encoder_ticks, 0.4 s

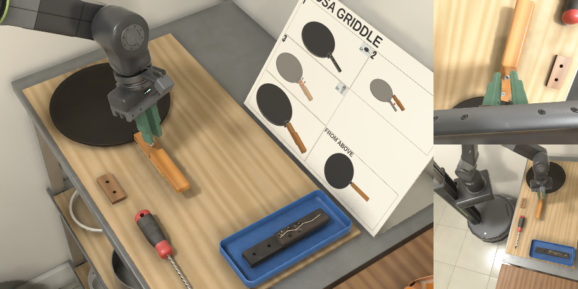R joints 26 35 87 -15 54 81, 472 -322 87, -3 -22 -98, -99 14 0, 13. Torso joints 418. Camera -215 -880 996, 58 35 -73, 52 -86 0
2343,2451,3039,1878,2667,2965,13,418

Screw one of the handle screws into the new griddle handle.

2354,2456,2980,2036,2748,2748,13,418
